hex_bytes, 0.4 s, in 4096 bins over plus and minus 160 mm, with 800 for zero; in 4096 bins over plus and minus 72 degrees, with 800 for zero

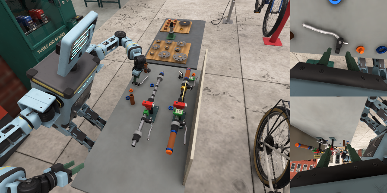R -363 757 313, 40 60 70, -92 25 31, 52. L -131 920 1098, -23 97 11, -46 -1 -89, 46. Base. Camera 987, -5 72 69, 100 6 0

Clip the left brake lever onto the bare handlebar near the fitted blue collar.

8008008008008008008738027ED8778057F8800952800800800
